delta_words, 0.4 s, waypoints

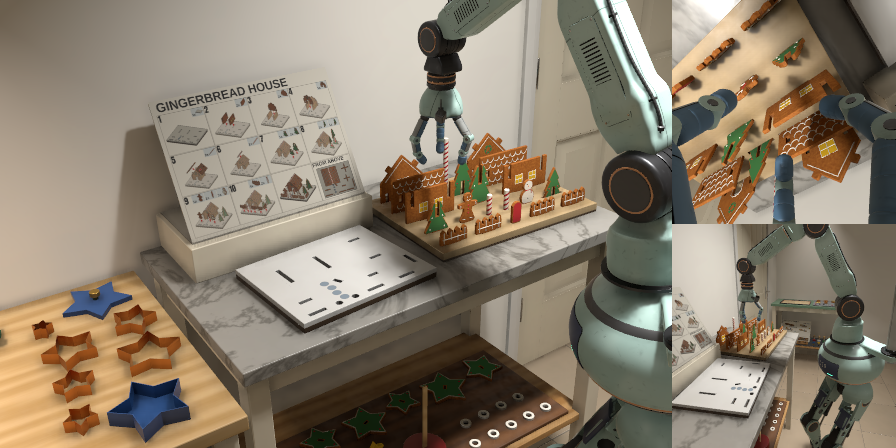R 196 581 1515, 0 100 0, -80 0 61, 73, tips 0 -51 146, 35 21 147, -36 21 147. Camera 1628, -2 44 90, 100 5 0

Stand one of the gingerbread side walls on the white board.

R left 17 down 51 away 37 cw 22 close 33t500518500i485491500m515491500
